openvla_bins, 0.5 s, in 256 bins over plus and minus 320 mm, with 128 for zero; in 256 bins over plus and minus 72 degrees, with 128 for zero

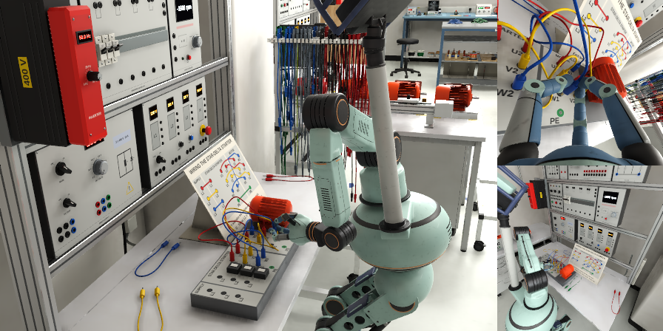R 89 195 1605, -66 0 75, 65 -50 57, 5, tips 0 -21 146, 5 0 147, -5 2 148. Base. Camera 881, -3 -93 -36

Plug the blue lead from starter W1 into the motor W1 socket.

125 132 133 128 128 128 22 128 126 129 131 130 130 126 129 130 128 128 128
